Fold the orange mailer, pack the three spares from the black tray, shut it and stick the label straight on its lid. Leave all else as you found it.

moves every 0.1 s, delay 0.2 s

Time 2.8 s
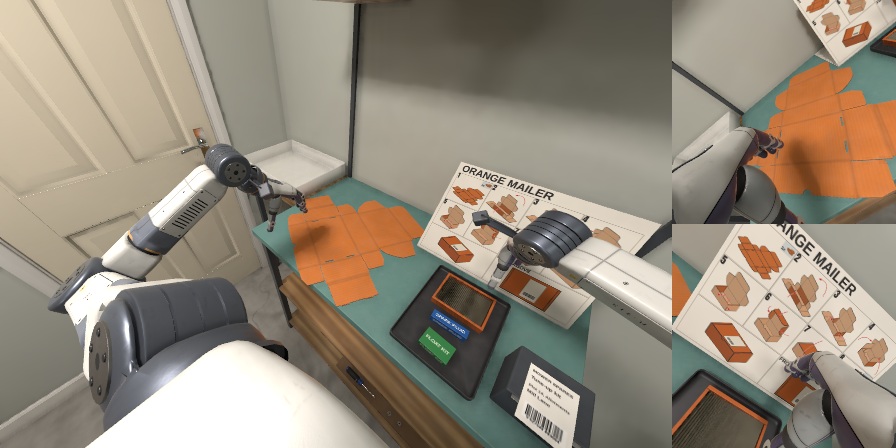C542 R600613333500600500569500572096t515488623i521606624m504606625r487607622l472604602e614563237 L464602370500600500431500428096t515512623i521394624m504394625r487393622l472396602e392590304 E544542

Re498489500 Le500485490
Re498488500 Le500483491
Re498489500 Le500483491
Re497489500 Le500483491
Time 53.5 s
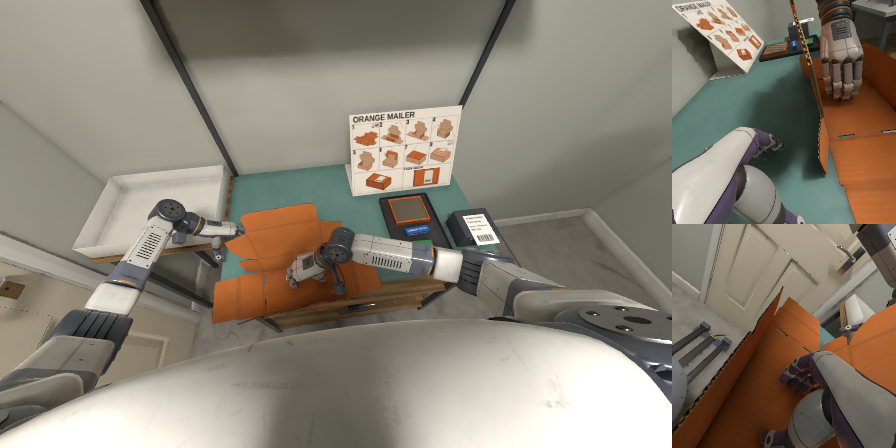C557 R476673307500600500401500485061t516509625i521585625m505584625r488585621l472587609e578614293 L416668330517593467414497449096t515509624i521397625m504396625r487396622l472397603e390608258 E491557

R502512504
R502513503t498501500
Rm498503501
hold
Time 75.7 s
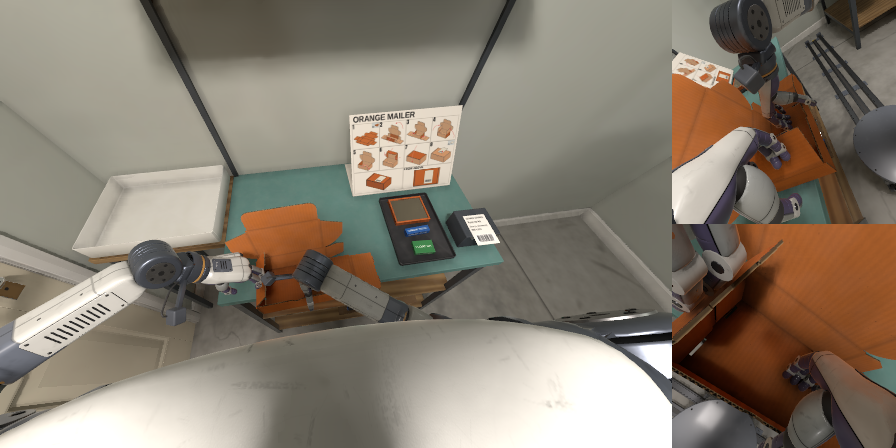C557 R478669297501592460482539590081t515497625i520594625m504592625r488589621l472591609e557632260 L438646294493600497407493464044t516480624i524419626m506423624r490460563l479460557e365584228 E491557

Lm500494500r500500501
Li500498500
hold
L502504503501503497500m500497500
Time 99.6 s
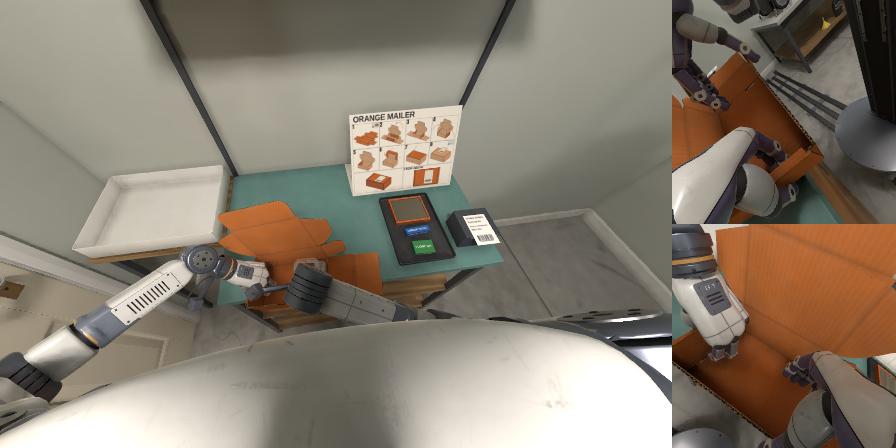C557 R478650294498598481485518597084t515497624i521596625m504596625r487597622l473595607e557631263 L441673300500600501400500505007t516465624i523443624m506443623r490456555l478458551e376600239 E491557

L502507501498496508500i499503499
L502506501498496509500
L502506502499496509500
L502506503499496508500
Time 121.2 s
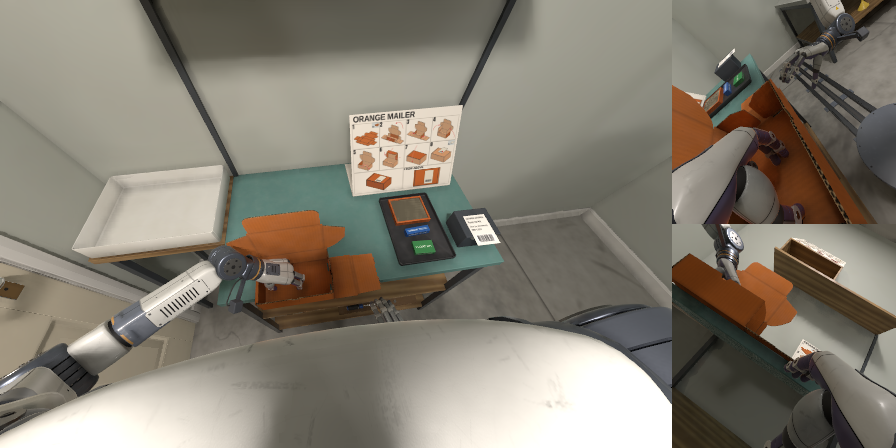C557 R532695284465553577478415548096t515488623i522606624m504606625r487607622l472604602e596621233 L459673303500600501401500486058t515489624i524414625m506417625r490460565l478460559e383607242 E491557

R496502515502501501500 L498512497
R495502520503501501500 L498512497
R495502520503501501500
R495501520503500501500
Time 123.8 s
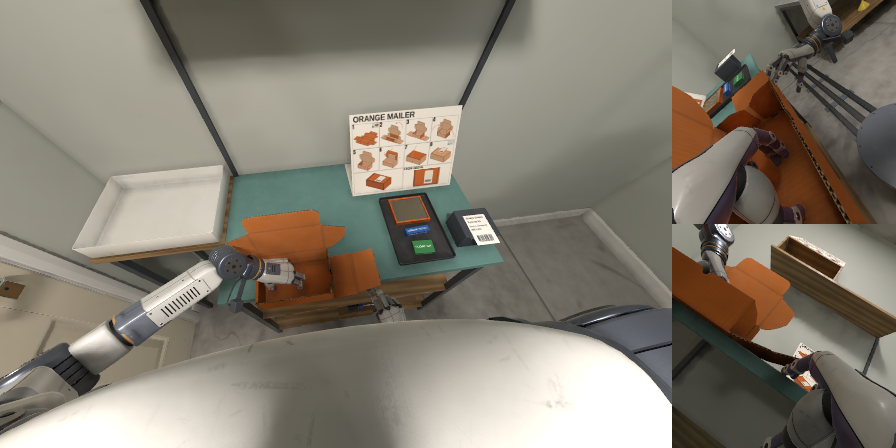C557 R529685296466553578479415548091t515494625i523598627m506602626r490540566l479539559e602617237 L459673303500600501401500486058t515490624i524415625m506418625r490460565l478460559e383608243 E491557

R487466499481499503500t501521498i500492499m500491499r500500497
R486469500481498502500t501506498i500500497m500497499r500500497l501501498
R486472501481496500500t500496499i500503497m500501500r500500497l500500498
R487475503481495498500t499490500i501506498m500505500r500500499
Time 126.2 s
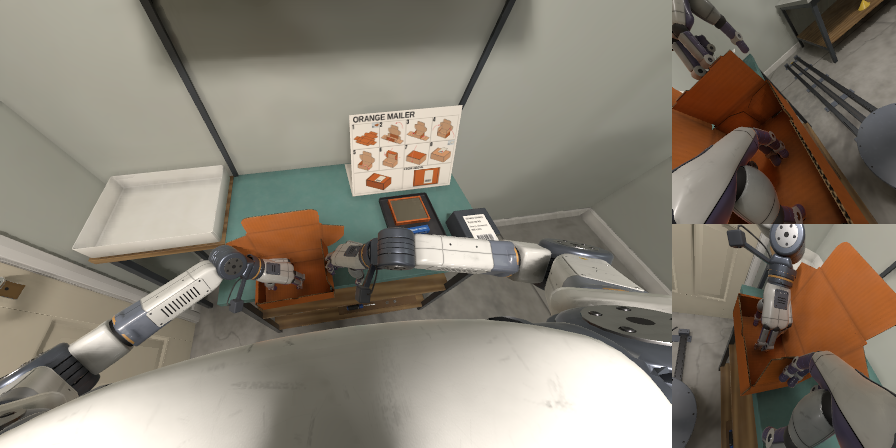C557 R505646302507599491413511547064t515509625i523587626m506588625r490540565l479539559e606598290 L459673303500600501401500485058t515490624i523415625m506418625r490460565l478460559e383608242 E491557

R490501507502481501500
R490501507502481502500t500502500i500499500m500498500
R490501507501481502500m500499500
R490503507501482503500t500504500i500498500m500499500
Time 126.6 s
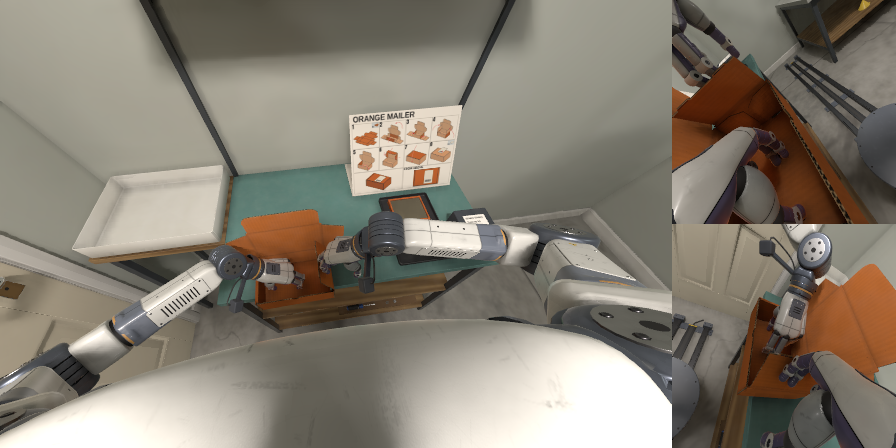C557 R502645305511599495404512523065t515506624i524586625m506586625r490540566l479539560e602595296 L459673303500600501401500485058t515490624i523415625m506419625r490460565l478460559e383608242 E491557

R489506506501484506500t500501500i500499500m500501500e496494508
R490506505501488507500
R494504503i500501500m500503501
R498502502500498501500i500503500m501503501
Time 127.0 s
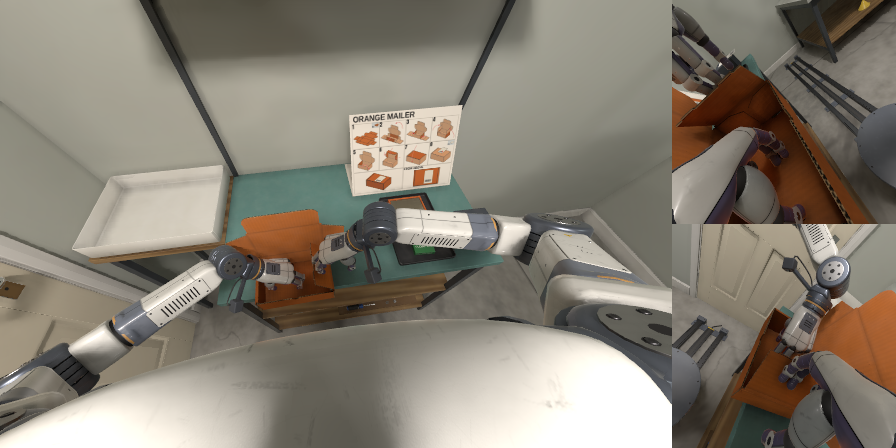C557 R498646308507600500400507499059t515509624i524584625m506583625r490540566l479539560e600593300 L459674303500600501401500485058t515490624i523415625m506418625r490460565l478460559e383608242 E491557

hold
R499501501m501502500
R498502501499500501500
R493507501499496506500i500503500m500501500
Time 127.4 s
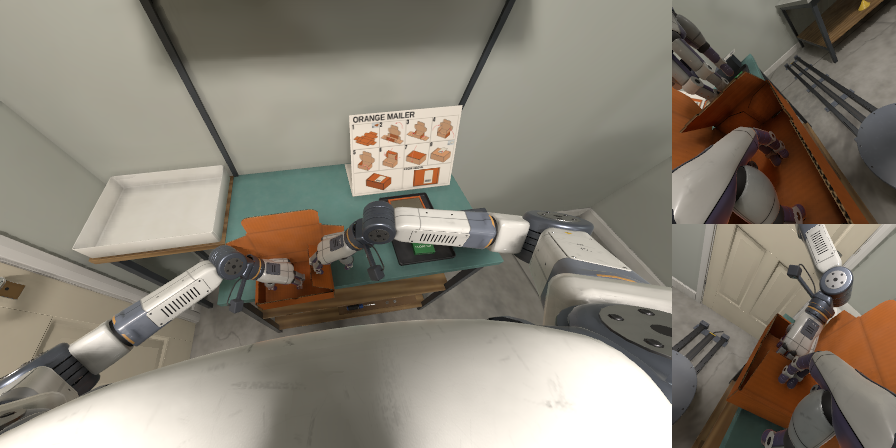C557 R497647308503600500400503493060t515509624i524583625m506585626r490540566l479539560e600592301 L459674303500600501401500485058t515490624i523415625m506418625r490460565l478460559e383608242 E491557

R489514502499492511500t500502500i500501500m499500500
R487520502498493513500t500501500m499499500
R488523502498497513500i501500500
R491525501499499509500t500505500i500497500m500498500r500500499l500500499
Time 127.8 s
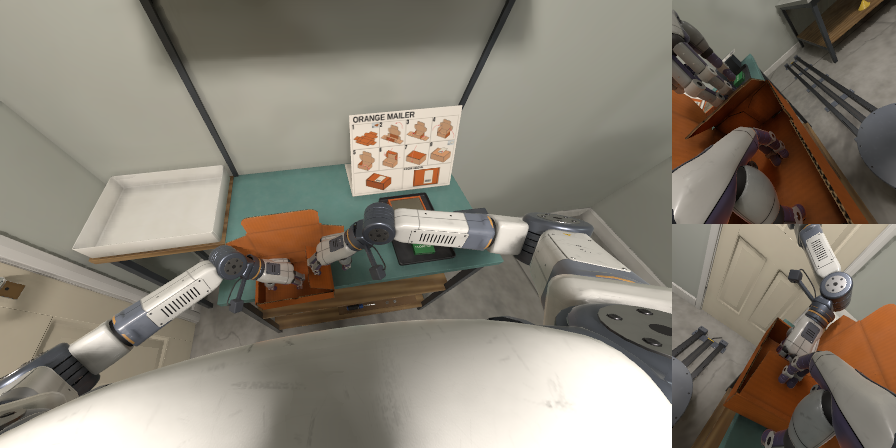C557 R494650308495600499401495488060t515509624i523583625m507585625r490540566l479539560e600593300 L459674303500600501401500485058t515490624i523415625m506419625r490460565l478460559e383608242 E491557

R494525500t500511500i500494500m500497500r500500497l500500498
R496522500500500499500t501518498i499490499m500493499l501500497
R498519501500500496500t501519497i499490499m500491498r500500497l501501497
R499514501501500494500i499492499m500492499r500500497
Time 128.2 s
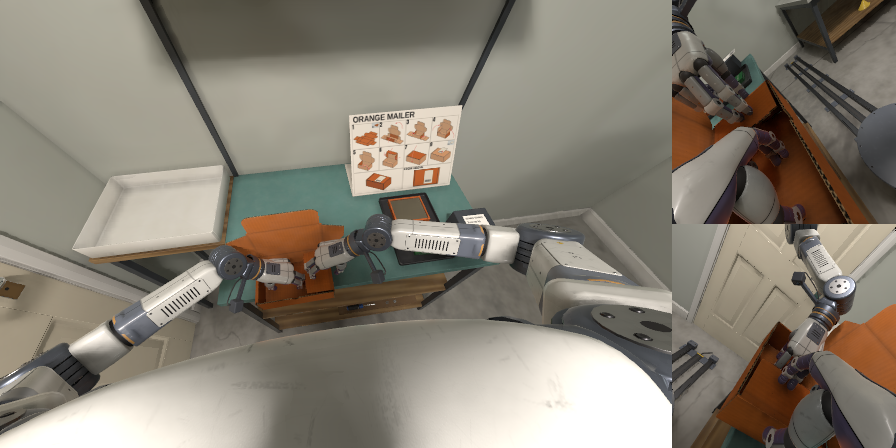C557 R490659308483598497403482485052t515514624i524580625m506581625r490540565l478539559e599598297 L459674303500600501401500485058t515490624i523415625m506418625r490460565l478460559e383608242 E491557

R500510501501500492500t500509499i500496500m500496500l501501498
R500509501501500492500t501510499i500496500m500497500r500500497l500500498
R500508501501500492500t501511498i500495499m500497499l500500498
R500506501t501515497i499494499m500495499r500500497l500500498
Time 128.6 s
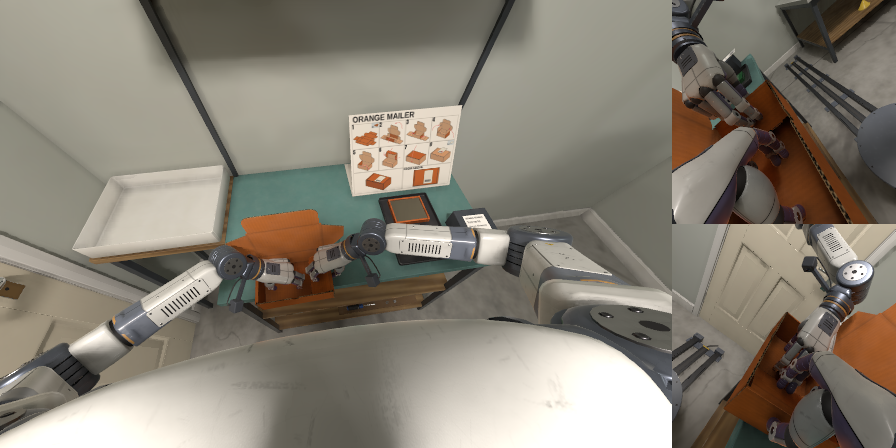C557 R491664308489599498402489485036t515523623i523573625m506574624r491540561l479540556e596599298 L459674303500600501401500485058t515490624i523416625m506419625r490460565l478460559e383608243 E491557

R500503501500501497500t501517496i499493499m500494499r499501498l500501498
R501503501500500498500t502521493i499491498m500493498l500501498
R500502501500500498500t503522492i499490497m500493497r499501499
R500501501500500498500t503522492i499490497m500493497r500501499l500501499
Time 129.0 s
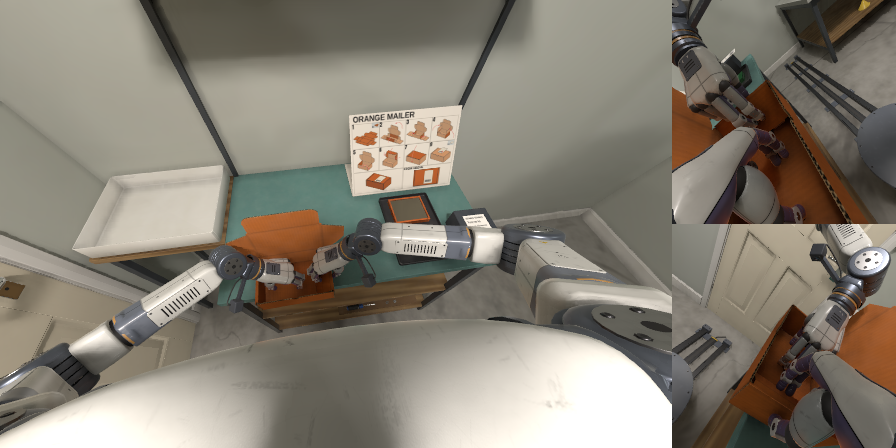C557 R492665308497600499401497485028t515527623i523570624m506570623r490540558l479540553e594600299 L459674303500600501401500485058t515490624i523415625m506419625r490460565l478460559e383608243 E491557

R499500501t503527490i499484496m500488497l500501499
R499500501500500499500r500501499
R499500501t503526490i499485496m499489497r500501499
R501500501t503529488i499484495m499487496r500502499
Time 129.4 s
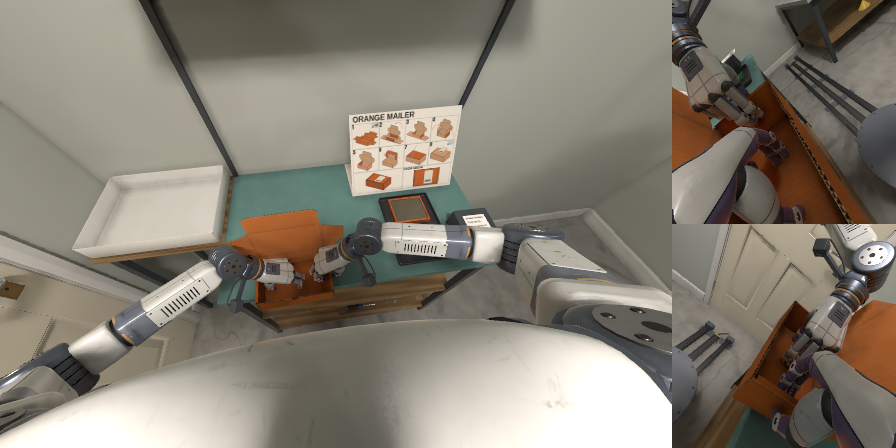C557 R493666309499600500401499485016t516534621i522564623m506564621r490541557l478542551e594599299 L459674303500600501401500485058t515490624i523416625m506419625r490460565l478460559e383608242 E491557

R502499501i498484495m499486496
R503499501
R503499501i498484494m500486494
hold
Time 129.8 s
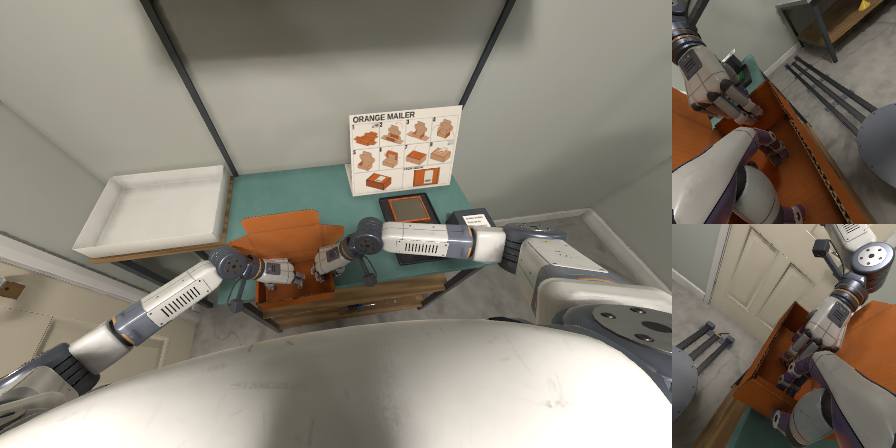C557 R494665309499600500401499485014t516534622i523563624m506563623r490543556l478542551e595599299 L459674303500600501401500485058t515490624i523415625m506418625r490460565l478460559e383608242 E491557

hold
hold
hold
R502500501500500500500
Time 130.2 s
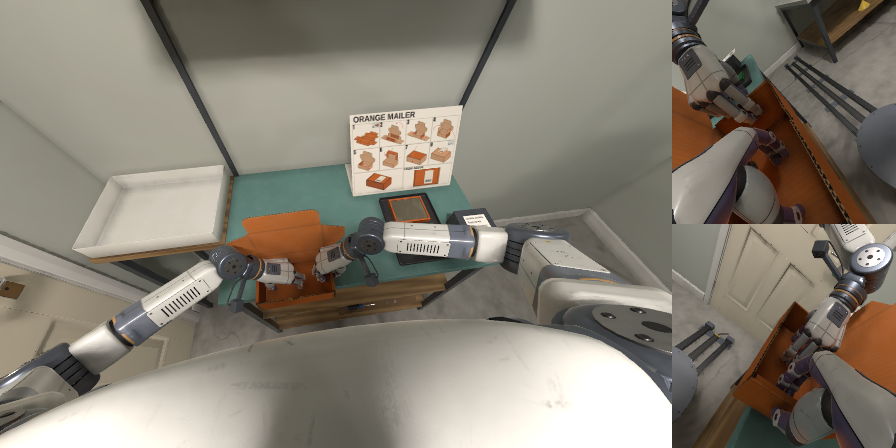C557 R494665309499600500401499485013t516535622i524563625m507564624r490543556l478542551e596599299 L460674303500600501401500486058t515489624i523415625m506418625r490460565l478460559e384608242 E491557

R503499501499500506500
R504499501498500512500
R504499501497500517500
R504498502497500518500
R503498502497500518500t502528487i497480492m498483492
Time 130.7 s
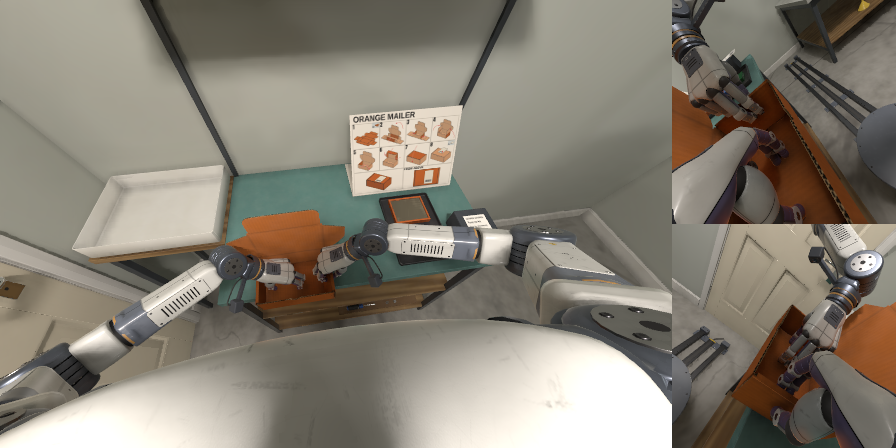C557 R494665309491600499402491485013t516536622i524563625m507563624r490543556l478542551e599598297 L460674303500600501401500486058t515489624i524415625m506418624r490460565l478460559e384608242 E491557

R501497502497500517500
R499497502499500512500
R499497502
R498497502500500502500
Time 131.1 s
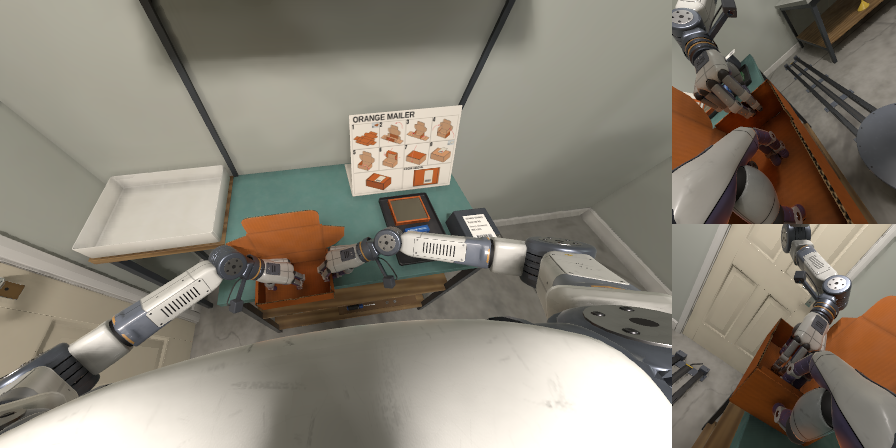C557 R495665308468595495407467486004t516539621i524558624m506559623r490543556l478542551e603600290 L459674303500600501401500486058t515490624i524415625m506419624r490460565l478460559e383608242 E491557

Rt503526488i496485494m500486493
R498497501
hold
hold
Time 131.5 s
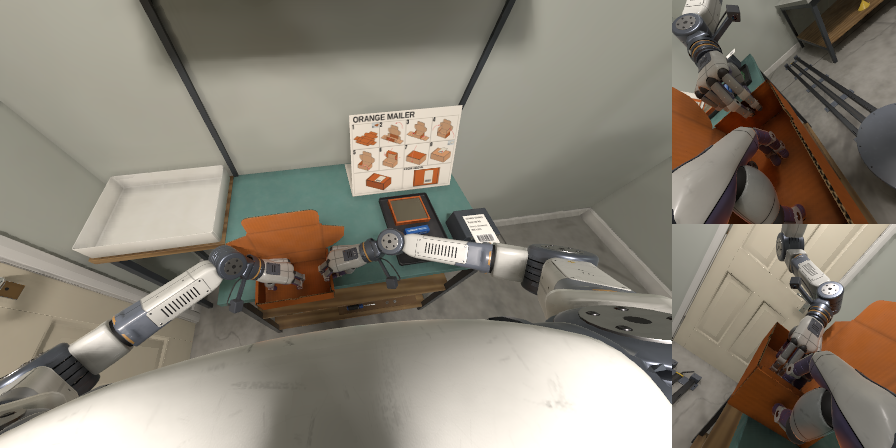C557 R495665309463593495408463486004t516539622i524557624m506558623r490543556l478542551e604601288 L459674303500600501401500486058t515490624i524415625m506419624r490460565l478460559e383608242 E491557

R497499501501499492500t502521491i498488495m498489494
R496500501502499485500t501516494i499491496m498491495
R495502501503499482500t501512496i499492497m498493496
R496506501502500485500t500510497i499494498m499494497e487492520
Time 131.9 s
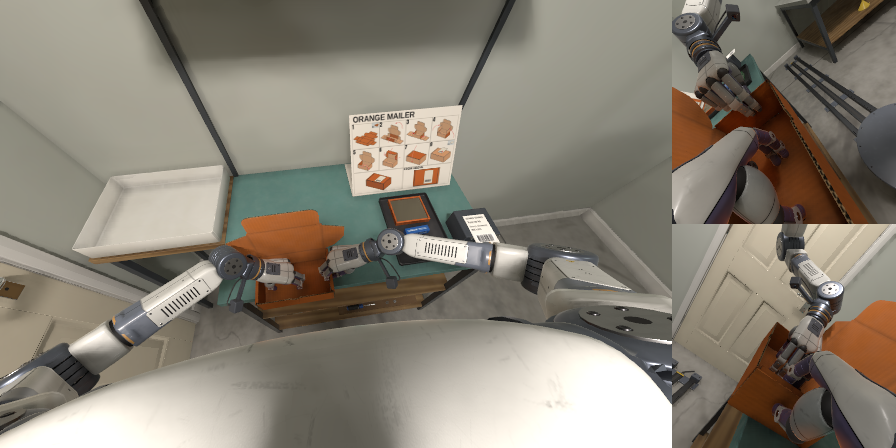C557 R495665309466594495407466486004t516539622i523557624m507558623r490543556l478542551e603600290 L459674303500600501401500486058t515490624i523415625m506419624r490460565l478460559e383608242 E491557

R498510501501500490500t500509498i499495499m499496498
R499515502t500508498i499496499m500497499
R500519502t500508498i499497499m500498499
R501520502t501510496m500499500
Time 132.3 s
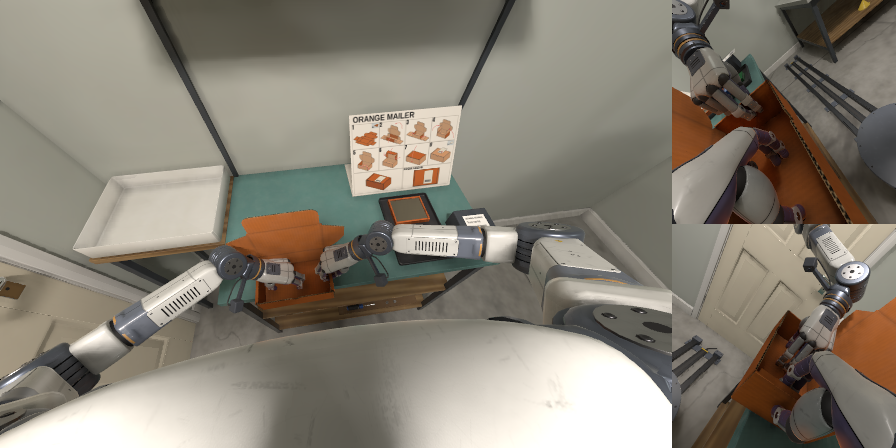C557 R494666309485599498402485484005t516537623i523557624m506557623r490543556l478542551e599596298 L459674303500600501401500485058t515490624i523415625m506419625r490460565l478460559e383608243 E491557

R501520502
R502519501t500510497m500500501
hold
Ri500499499
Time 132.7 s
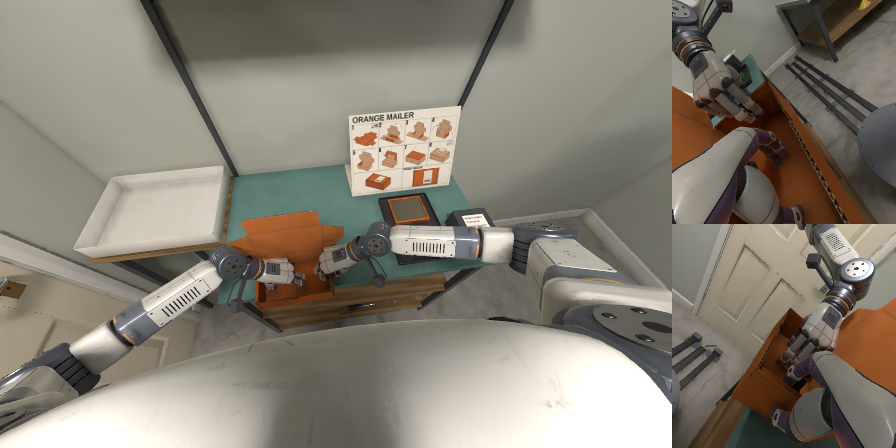C557 R493667310485599500403485483006t516535623i523556624m506557622r490544555l478542551e598597299 L459674304500600502401500485058t514490624i523415625m506418625r490460565l478460559e383608244 E491557

Ri500499500
Rt500510497
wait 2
R502515501497501496500t501518494i499495498m500496498r500499502
R501512501497501494500t502526489i499491496m500493496
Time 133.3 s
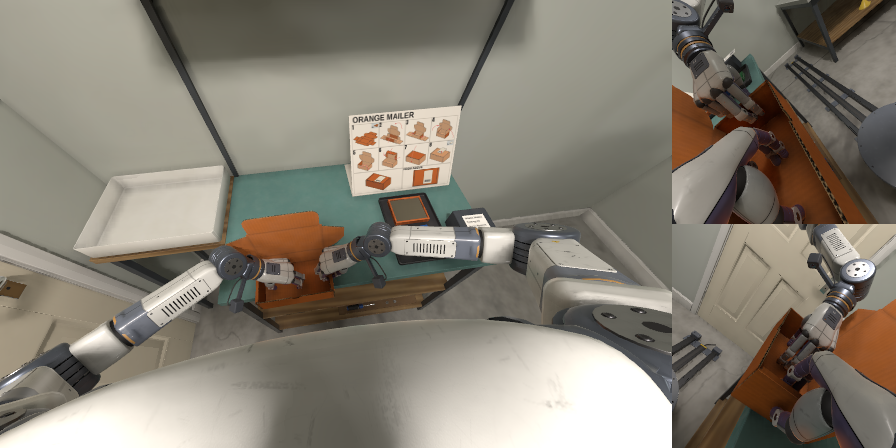C557 R493667310485599501403485483006t516535623i523556624m506557623r490544555l478542551e598597299 L459674304500600501401500485058t514490624i523415625m506418625r490460565l478460559e383608243 E491557

R501508501497500493500t501521492i499493497m500495497
R500505501497500493500t501514495i499495498m500497498r500500501 L497509498
R500502501498500493500t500504499i499498500m500499500 L496494499499499501500
R500499501498501494500t500498500i499500500m499500500r500501500 L496474501499498501500
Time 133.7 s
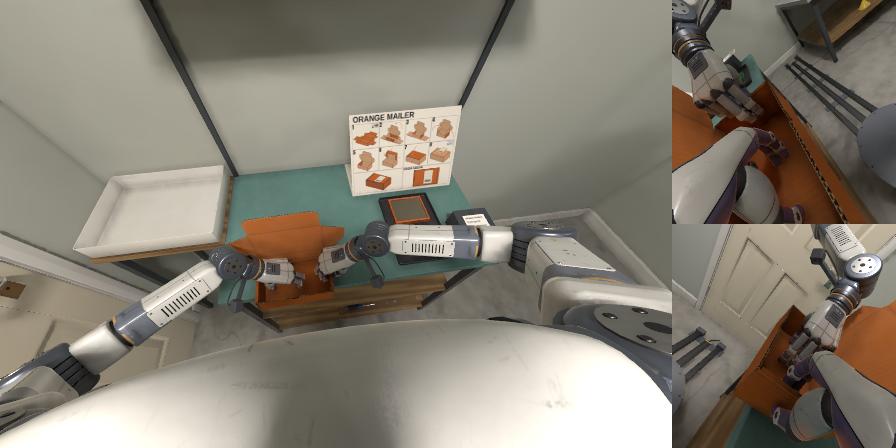C557 R494667310490600501402491483005t516537623i523556624m506557623r490543555l478542551e598597299 L459674303500600501401500485058t514490624i523415625m506418625r490460565l478460559e383608243 E491557

R500495501499501494500t500496500i500502500m500502500 L498454503t500501500m500499500r500500501l501500501
R500491500500501495500t500500499i500499500m500499500 L501447500t500503500i500498500m500497500
R500487500500500497500t500499500i500501500m500501500 L506459488r500500501
R499484499t500495500i500506500m500506500r500499501l500500501 L511476475500501499500t500505500i500496500m500495500
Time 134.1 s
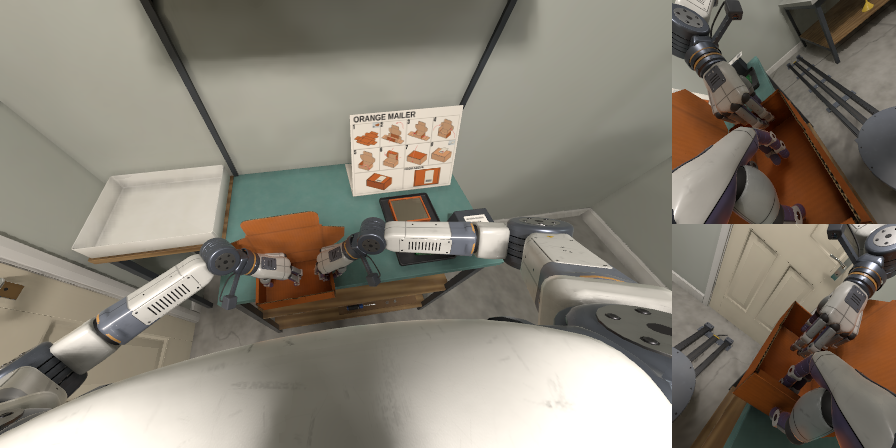C557 R495665309498600500401498484010t516534623i522558624m506558623r490544555l478542551e597596300 L459662303499600500401499484059t515490624i524415625m506416625r490460565l479461559e381604242 E491557

R498482500t499490501i501510500m500510501r500496503l501498503 L515490465500503499500t500504500
R498482500t499492501m500508501r500499503l501497503 L518498461500503499500t500505500i500496500m500495500
R498482500t499492501i501508501m500508502r500498506l501497504 L521507464499504499500t500504500i500496500
R503482500t500494501i500507501m500507501l500499505 L521516472499504499500t500505500i500495500m500496500
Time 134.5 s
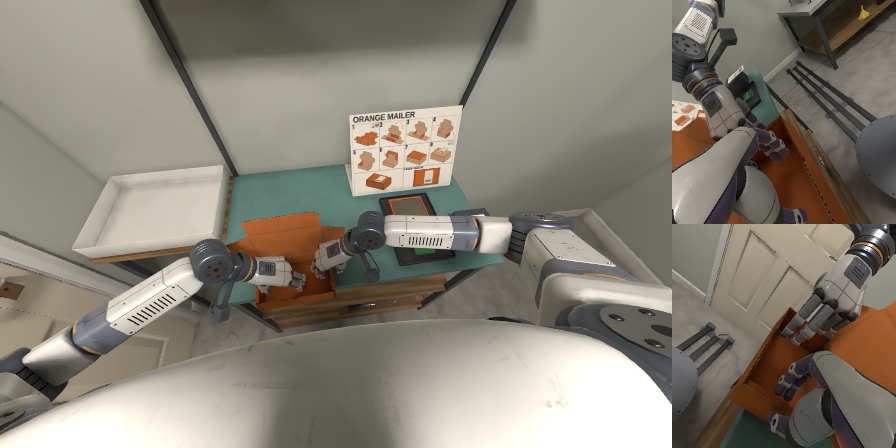C557 R494659309500600500401500484023t516527624i523565625m506565624r490541557l478541553e596594302 L463652293500600501401500486068t515495624i524412625m506411625r490460566l479461560e377601240 E491557

R521482502501500500500t500484500i500517500m500517500 L514525487t500504500m500497500
R541483506503500500500t500474500i500527500m500526500r500500502l500501503 L506531499
R552489514503500500500t500471499i500530499m500531500r500500502l501500502 L500523509500501500500
R552495523503500500500t500478498 L498512515m500499500
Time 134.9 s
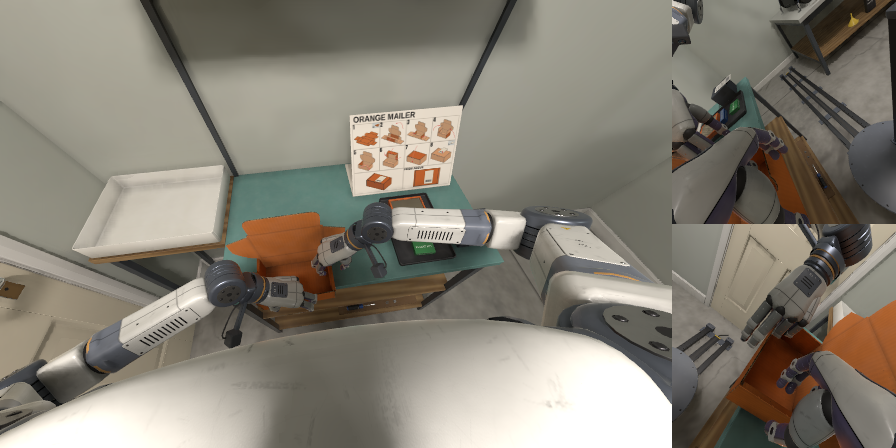C557 R499651309500600501401500484049t515515625i523579626m506579625r490540562l478539558e600591302 L470659284500600500401500490078t515500624i524406625m506407625r490460566l479461560e380605236 E491557

R547503531503500500500i500509498r500500502l500500501 L500503523
R545507536503500500500r500500502 L503501527
R543509539503501501500e516485489 L505500530
R544509539503501501500e513487491 L506501530500501500500
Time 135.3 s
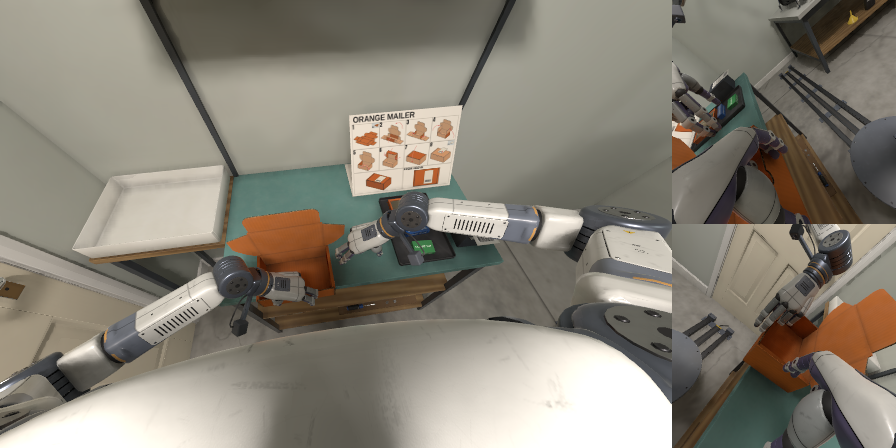C557 R519650319499600506401500484096t515489623i523604625m506606625r491540565l479539560e614581295 L470664291500600500400500491080t515501624i524406625m506406625r490460566l479461560e382607239 E491557

R543509540504500500500 L506500530
R541509540504500500500 L505500528
R538508542504500500500 L502500523
R537507544503500500500 L500499515
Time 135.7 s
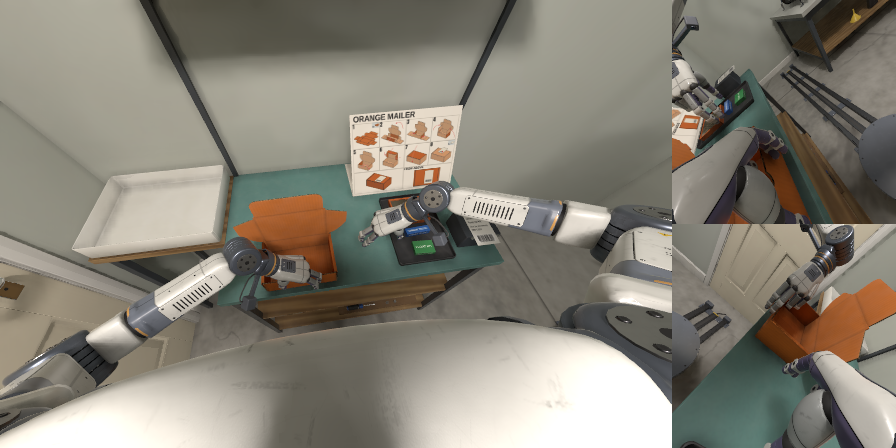C557 R536653335499599510401500485096t515488623i523601626m506606625r491540566l478539560e620576291 L472664302501600500400500492080t515501624i524406625m506406625r490460566l479461560e387610247 E491557

R536506546504500500500 L500493501
R535507545 L502484489
R535507544503500500500 L502474484
R535506545 L501469487
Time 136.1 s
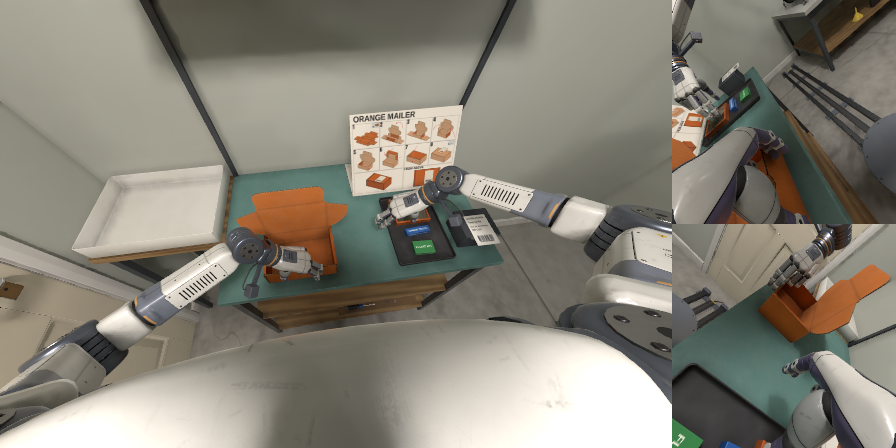C557 R551656353498599515401500485096t515488623i523601626m506606625r491540566l478539560e619577291 L473662306501600500400501492080t515501624i524406625m506406625r490460566l479461560e389610251 E491557

R535506546e478506521 L500478493
R533506544e474505525 L500491498
R522505528
hold
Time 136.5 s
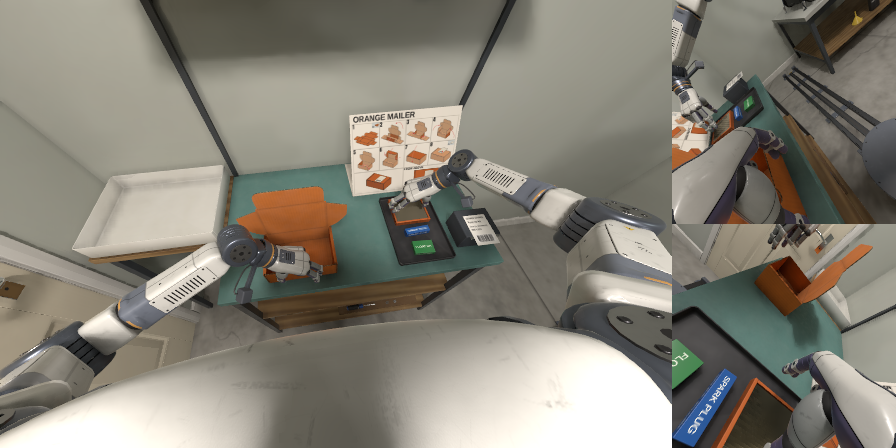C557 R565658372497599517401500485096t515488623i523601626m506606625r491540566l478539560e612580298 L473652302500600501400500491080t515501624i524406625m506406625r490460566l479461560e386607251 E491557

R502500501
hold
hold
hold
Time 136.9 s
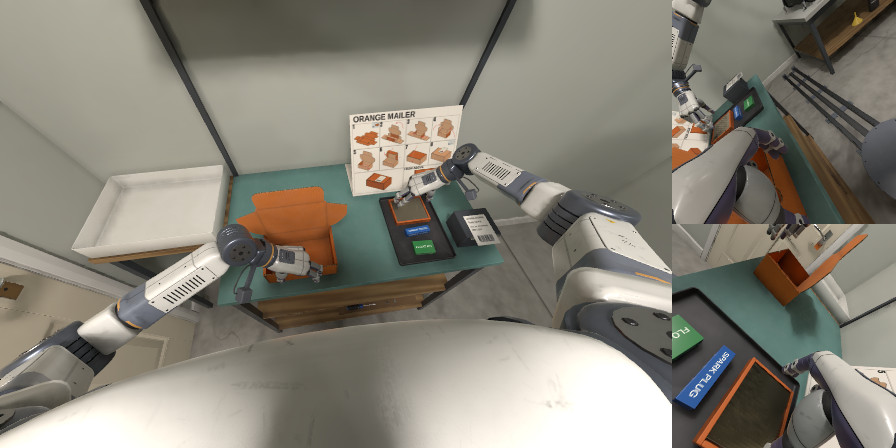C557 R569658376497599517401500485096t515488623i523601626m506606625r491540566l478539560e607581302 L473652302500600500400500491080t515501624i524406625m506406625r490460566l479461560e386607251 E491557

hold
Rt500498500i500507498m500501500
Rt500491497i500514494m500506497r499500507l500500502
Rt498485492i499522488m499515492r497513533l500502521
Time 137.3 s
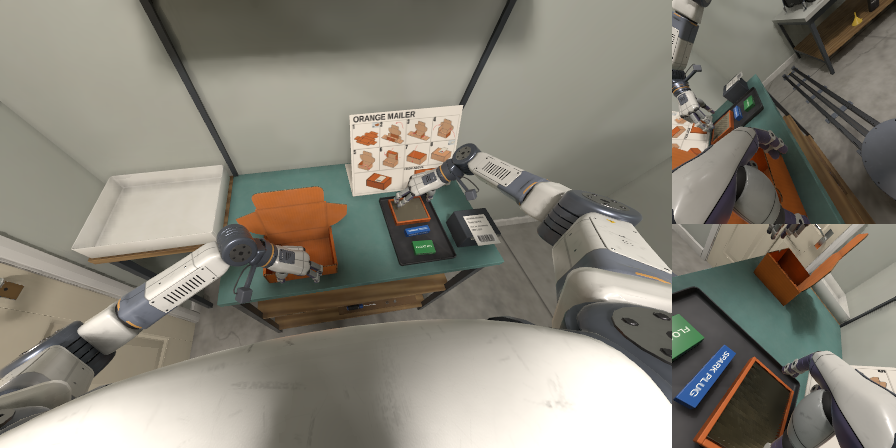C557 R569659376498599517401500485096t515488623i523602626m506606625r491540566l478539560e607581302 L473652302500600500400500491080t515501624i524406625m506406625r490460566l479461560e386607250 E491557

Rt501481488i498521486m498517489r495551548l496528543
Rt502484487i498518485m498517487r497579533l491569533
Rt501491491i499509490m499511490r498575506l490582501
Rt501496495r502539492l495557482
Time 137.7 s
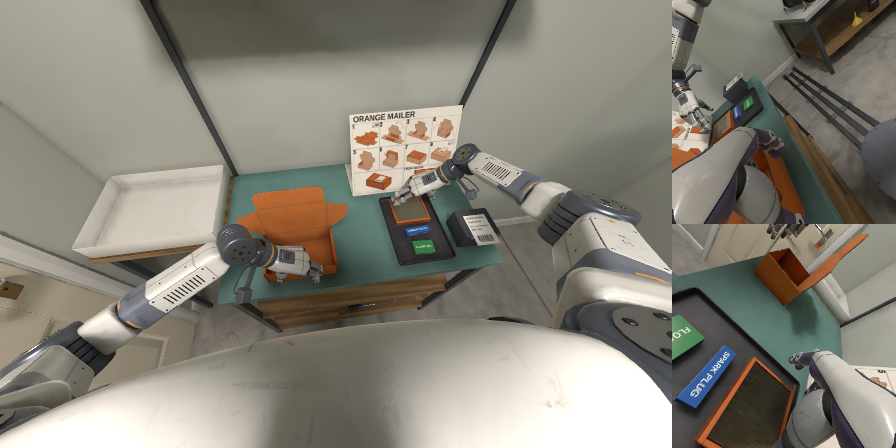C557 R569659376498599517401500485096t515470613i522623615m505622616r486568611l477551595e607581302 L473652302500600500400501491080t515501624i524406625m506406625r490460566l479461560e386607251 E491557

Rt498499498r502516492l500520486
Rt499500499r501507495l500506493
Li499499500
Lt500503500i499495500m499497500r500501506l500501502
